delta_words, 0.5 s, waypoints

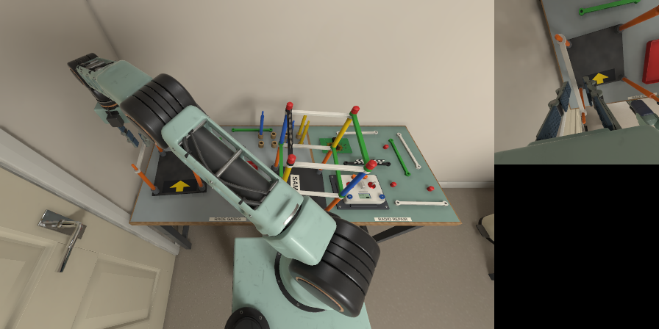R -396 579 473, 0 100 0, 100 0 8, 32. Base. Head 0 57. Camera 808, 0 84 54, 100 0 0

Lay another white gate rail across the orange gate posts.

R right 60 up 31 away 31 tipaway 0 B500500500 E500500
